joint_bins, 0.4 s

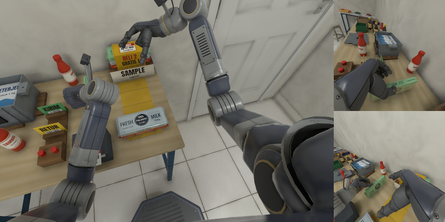R joints 15 58 -18 71 65 -88 12, 597 -56 264, -25 66 -71, 92 40 5, 96, tips 15 -12 123, 24 102 126, 6 106 125, -10 40 66, -22 39 60. L joints -7 32 -23 86 -41 -93 123, 609 167 127, 72 -2 -69, -2 -100 1, 37, tips 15 -21 124, 21 -73 125, 4 -74 125, -12 -74 122, -27 -76 109. Torso joints 583. Base. Head -18 56. Camera 102 -22 613, 53 -17 -83, -31 -95 0

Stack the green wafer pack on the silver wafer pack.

128 128 128 128 128 128 128 255 128 128 128 128 128 128 128 128 128 128 128 128 128 128 128 128 129 129 112 128 140 137 99 128 128 128 128 128 128 128 128 128 128 128 128 128 128 128 128 128 128 128 128 128
